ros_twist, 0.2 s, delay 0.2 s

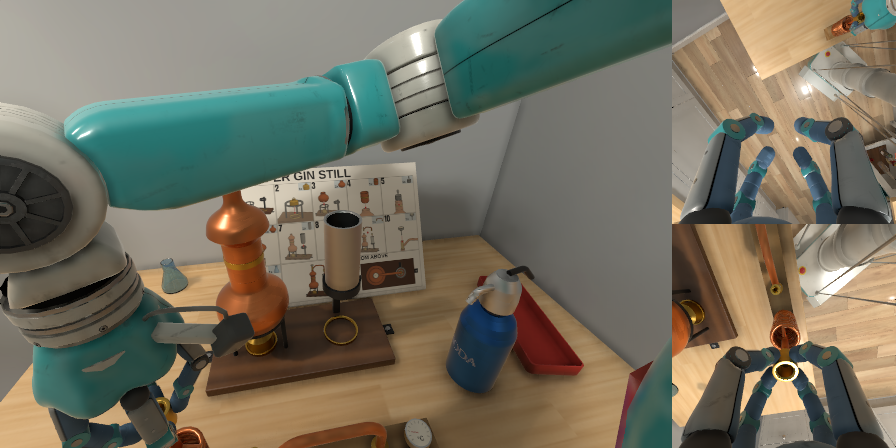R 343 -22 207, 0 -1 -100, -5 100 -1, 18, tips 0 -15 123, 16 0 123, 0 17 123, -15 0 123. L 403 226 500, 1 0 -100, -17 -99 -1, 32, tips 0 23 123, 22 0 123, 0 -23 123, -23 0 123. Base. Head -40 30. Camera 145 -58 471, 66 -56 -50, -64 -77 0

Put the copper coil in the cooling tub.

right_twist: {linear: {x: -0.002, y: 0.000, z: 0.125}, angular: {x: 0.00, y: 0.00, z: 0.00}}
right_gripper: {position: 0.003}
right_thumb: {thumb_x: 0.000, thumb_y: 0.002, thumb_z: -0.005}
right_index: {index_x: 0.000, index_y: 0.000, index_z: 0.000}
right_middle: {middle_x: 0.000, middle_y: 0.000, middle_z: 0.000}
right_ring: {ring_x: 0.000, ring_y: 0.000, ring_z: 0.000}
left_twist: {linear: {x: 0.000, y: 0.000, z: 0.000}, angular: {x: 0.00, y: 0.00, z: 0.00}}
left_gripper: {position: 0.032}
left_thumb: {thumb_x: 0.000, thumb_y: 0.000, thumb_z: 0.000}
left_index: {index_x: 0.000, index_y: 0.000, index_z: 0.000}
left_middle: {middle_x: 0.000, middle_y: 0.000, middle_z: 0.000}
left_ring: {ring_x: 0.000, ring_y: 0.000, ring_z: 0.000}
cmd_vel: {linear: {x: 0.000, y: 0.000}, angular: {z: 0.00}}
head: {pan: 0.00, tilt: 0.00}
